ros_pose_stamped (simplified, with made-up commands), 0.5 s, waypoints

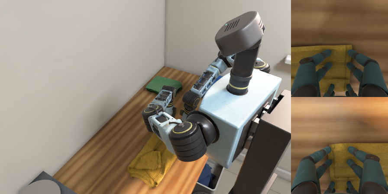R 315 -149 23, 0 0 -100, -21 98 0, 38, tips 19 -27 131, 19 27 131, -19 27 131, -19 -27 132. L 438 -119 23, 0 0 -100, 21 -98 0, 38, tips 19 27 131, 19 -27 131, -19 -27 131, -19 27 131. Base. Camera -160 620 987, 56 -53 -63, -71 -70 -4
right_pose: {position: {x: 0.3148, y: -0.1492, z: 0.0227}, orientation: {x: -0.107, y: 0.994, z: 0.001, w: 0.002}}
right_gripper: {position: 0.0379}
right_thumb: {thumb_x: 0.0185, thumb_y: -0.0268, thumb_z: 0.1310}
right_index: {index_x: 0.0186, index_y: 0.0273, index_z: 0.1312}
right_middle: {middle_x: -0.0186, middle_y: 0.0268, middle_z: 0.1313}
right_ring: {ring_x: -0.0186, ring_y: -0.0275, ring_z: 0.1315}
left_pose: {position: {x: 0.4379, y: -0.1190, z: 0.0233}, orientation: {x: -0.994, y: -0.106, z: 0.000, w: 0.001}}
left_gripper: {position: 0.0378}
left_thumb: {thumb_x: 0.0187, thumb_y: 0.0272, thumb_z: 0.1311}
left_index: {index_x: 0.0186, index_y: -0.0269, index_z: 0.1311}
left_middle: {middle_x: -0.0186, middle_y: -0.0267, middle_z: 0.1310}
left_ring: {ring_x: -0.0186, ring_y: 0.0268, ring_z: 0.1311}
base: {forward: 0.0000, left: 0.0000, turn_left: 0.000}

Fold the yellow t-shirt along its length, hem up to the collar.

right_pose: {position: {x: 0.3151, y: -0.1496, z: 0.0184}, orientation: {x: -0.106, y: 0.994, z: 0.001, w: 0.002}}
right_index: {index_x: 0.0186, index_y: 0.0274, index_z: 0.1311}
right_middle: {middle_x: -0.0186, middle_y: 0.0275, middle_z: 0.1312}
left_pose: {position: {x: 0.4377, y: -0.1193, z: 0.0203}, orientation: {x: -0.994, y: -0.106, z: 0.000, w: 0.001}}
left_gripper: {position: 0.0380}
left_thumb: {thumb_x: 0.0187, thumb_y: 0.0279, thumb_z: 0.1309}
left_index: {index_x: 0.0186, index_y: -0.0272, index_z: 0.1311}
left_middle: {middle_x: -0.0186, middle_y: -0.0270, middle_z: 0.1311}
left_ring: {ring_x: -0.0186, ring_y: 0.0271, ring_z: 0.1311}
